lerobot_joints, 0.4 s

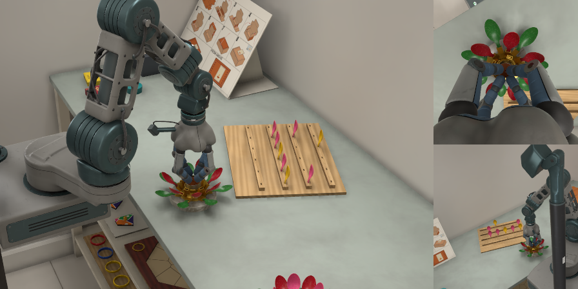R joints 67 -88 13 133 0 34 0, 389 -54 75, 0 0 -100, 93 36 0, 15, tips 0 -19 155, 15 0 155, 0 15 154, -15 0 154. Torso joints 584. Base. Camera -285 -1374 1085, 42 74 -53, 88 -48 1
{"j1.pos": 67.2, "j2.pos": -87.6, "j3.pos": 12.6, "j4.pos": 133.5, "j5.pos": -0.1, "j6.pos": 33.8, "j7.pos": -0.4, "grip.pos": 9, "thumb_x.pos": 0.0, "thumb_y.pos": -19.2, "thumb_z.pos": 155.0, "index_x.pos": 14.9, "index_y.pos": 0.0, "index_z.pos": 154.6, "middle_x.pos": 0.0, "middle_y.pos": 15.0, "middle_z.pos": 154.3, "ring_x.pos": -14.7, "ring_y.pos": 0.0, "ring_z.pos": 154.4, "t1.pos": 584.5, "forward.pos": 0.0, "left.pos": 0.0, "turn_left.pos": 0.0}

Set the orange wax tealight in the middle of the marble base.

{"j1.pos": 67.2, "j2.pos": -87.6, "j3.pos": 12.6, "j4.pos": 133.5, "j5.pos": -0.1, "j6.pos": 33.8, "j7.pos": -0.4, "grip.pos": 13, "thumb_x.pos": 0.0, "thumb_y.pos": -20.3, "thumb_z.pos": 157.7, "index_x.pos": 19.0, "index_y.pos": 0.0, "index_z.pos": 157.9, "middle_x.pos": 0.0, "middle_y.pos": 19.5, "middle_z.pos": 157.6, "ring_x.pos": -19.2, "ring_y.pos": 0.0, "ring_z.pos": 157.7, "t1.pos": 584.4, "forward.pos": 0.0, "left.pos": 0.0, "turn_left.pos": 0.0}
